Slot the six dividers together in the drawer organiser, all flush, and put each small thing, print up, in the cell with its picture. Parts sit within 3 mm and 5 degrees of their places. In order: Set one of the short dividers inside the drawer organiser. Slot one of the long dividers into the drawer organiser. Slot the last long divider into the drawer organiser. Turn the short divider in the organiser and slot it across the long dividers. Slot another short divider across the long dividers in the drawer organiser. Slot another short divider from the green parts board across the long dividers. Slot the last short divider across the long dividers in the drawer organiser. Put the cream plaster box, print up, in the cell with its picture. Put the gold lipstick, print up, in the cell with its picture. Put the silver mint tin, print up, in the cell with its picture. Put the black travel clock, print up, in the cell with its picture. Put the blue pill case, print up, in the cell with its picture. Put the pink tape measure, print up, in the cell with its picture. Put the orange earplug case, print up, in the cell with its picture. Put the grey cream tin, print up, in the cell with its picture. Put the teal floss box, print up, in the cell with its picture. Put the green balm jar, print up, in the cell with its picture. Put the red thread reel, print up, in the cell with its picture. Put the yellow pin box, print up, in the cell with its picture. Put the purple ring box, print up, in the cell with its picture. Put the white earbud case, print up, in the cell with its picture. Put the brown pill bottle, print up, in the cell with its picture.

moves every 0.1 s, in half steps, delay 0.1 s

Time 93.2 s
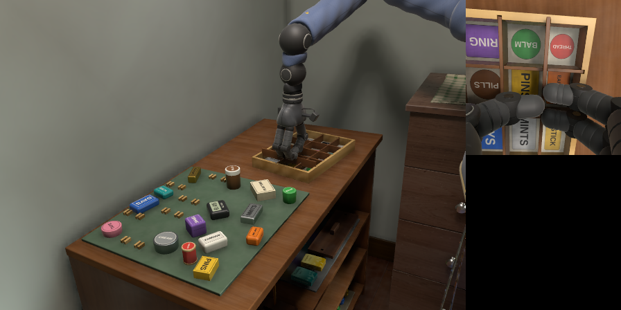C524 R539639549497600496435494424000t500489658i515509660m485509660e617514618

R499508496
R499508496
R502508498
R502508498
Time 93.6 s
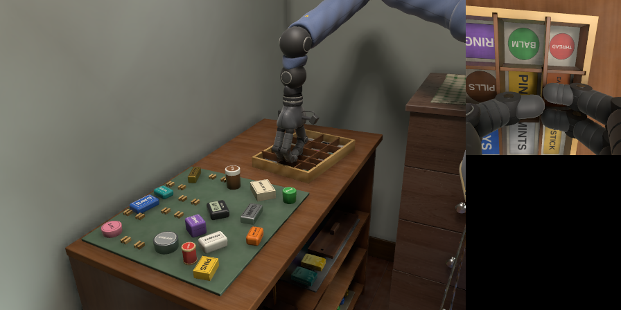C524 R539641549496600495435494424000t500489658i515509660m485509660e618516619

R502510498
R500506498
hold
R502498498
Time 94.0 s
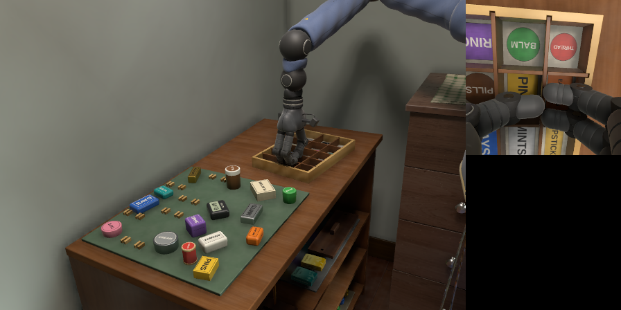C524 R539643549496600495435494424000t500489658i515509660m485509660e618518619

hold
hold
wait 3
Rt500506496i500496498m500496498
R500498498t500501499i500499499m500499499
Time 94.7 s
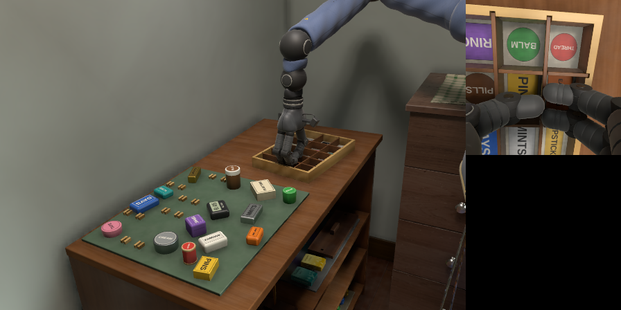C524 R539643549496600495435494424000t500489658i515509660m485509660e618518619

Rt500499500i500501500m500501500
Rt500497500i500503500m500503500
Rt500496500i500504500m500504500
Rt500492500i500508500m500508500
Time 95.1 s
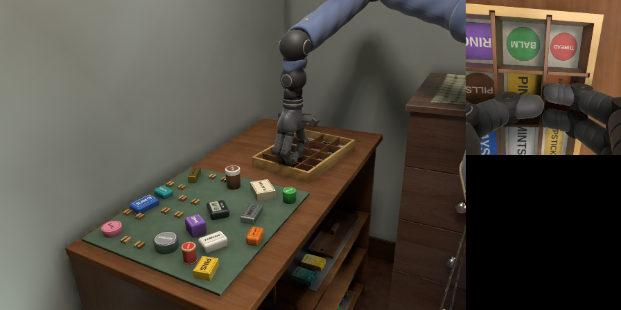C524 R539643549496600495435494424000t500488658i515510660m485510660e618518619

Rt500484502i500515500m500515500
Rt500478502i500521500m500521500
Rt500481503i500520503m500520503
R502498498t500485502
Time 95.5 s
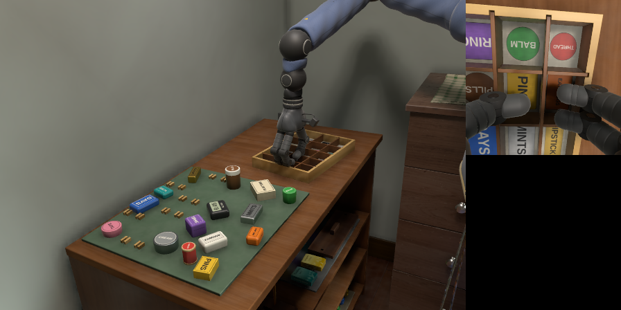C524 R539643549496600495435494424034t500471660i515527660m485527660e618518619

Rt500489503
Rt500491502i500506502m500506502
R502500498t500492503
R502496498t500492503i500506502m500506502
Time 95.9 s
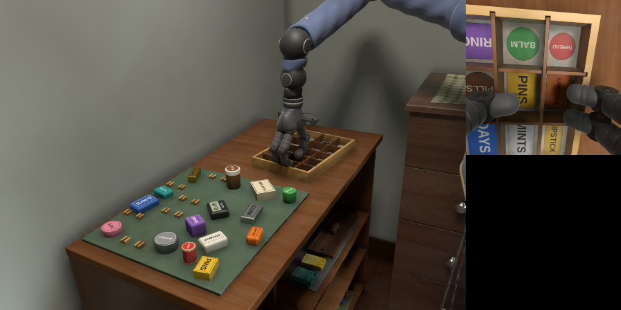C524 R539642549496600495435494424048t500463660i515534662m485534662e618517619

R499490494500502500500
R492480483500508500500
R480472471500514500500t500499500
R469466456502520500500t500504499i500499500m500499500
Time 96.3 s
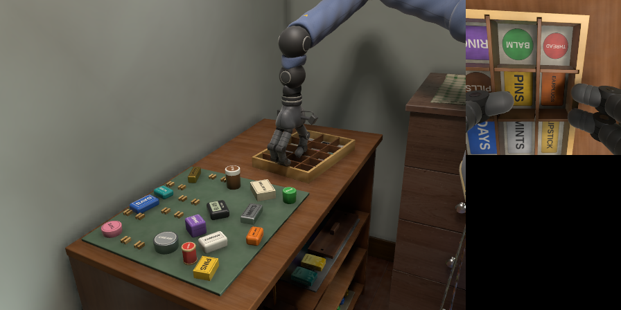C524 R538640547496600496432494427061t500456663i515539664m485539664e617516618

R460468443504528497500t500506498i500498499m500498499e432476465
R449478428504534497500t500505499i500497499e415480456
R442488421502538498500e406492447
R442498419501540496500m500499500e405500445
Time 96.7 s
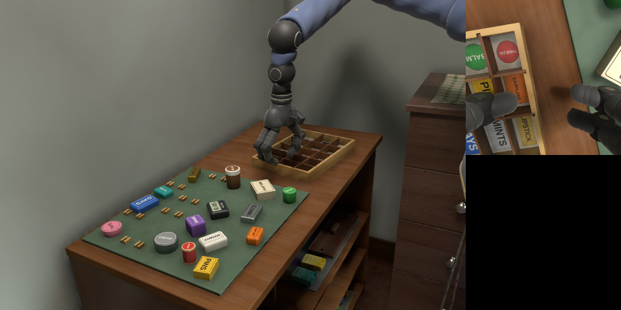C524 R528635535497600498418497443053t500461662i515537663m485538663e602511611

R445500423502540498500e411502444
R449502428502536498500e422508448
R455502438502530498500e435510457
R467504452500524500500e452510464
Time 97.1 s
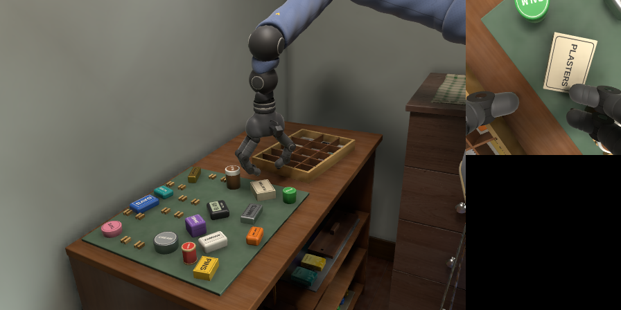C524 R517635519500600500405500468052t500462662i515537663m485537663e583511598

R477502465500516500500
R489500481500508500500
hold
hold
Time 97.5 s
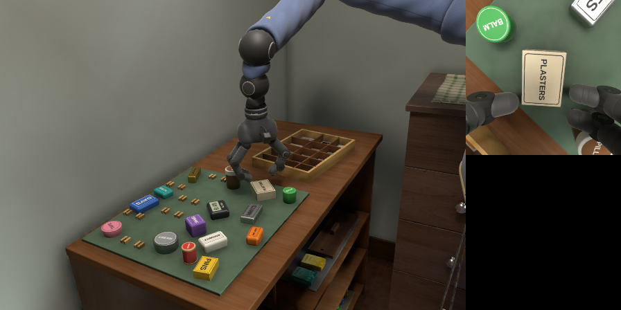C524 R512636514501600500402501478052t500462662i515537663m485537663e574512592

R502506500500500502500
R502516498
R502524498
R502526498
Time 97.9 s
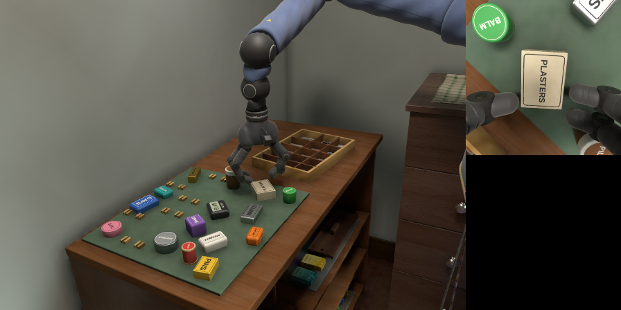C524 R512639514500600500402500478052t500462662i515537663m485537663e574513592

R502520498
R502514498
hold
hold
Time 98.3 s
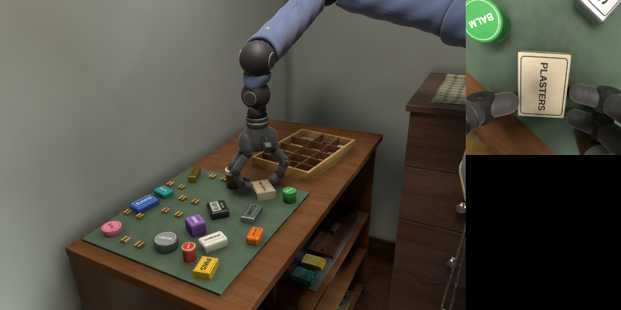C524 R512643514500600500402500478052t500462662i515537663m485537663e573516592

hold
Rt500504497i500495497m500495497
hold
Rt500504497m500495497
Rt500498502i500502500m500501500
Rt500499502i500501500m500501500
